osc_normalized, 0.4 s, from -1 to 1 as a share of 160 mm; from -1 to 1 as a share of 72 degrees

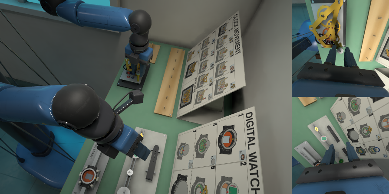R 492 -350 1057, 47 -3 -88, 69 -61 39, 38. L 509 21 955, 0 0 -100, 87 -50 0, 27. Base. Camera 478 -520 1520, 8 58 -81, 100 -6 5

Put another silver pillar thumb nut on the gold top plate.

[-0.511, -0.346, -0.082, -0.058, 0.110, 0.154, 0.19, 0.000, 0.000, 0.000, 0.000, 0.000, 0.000, 0.42, 0.000, 0.000, 0.000]
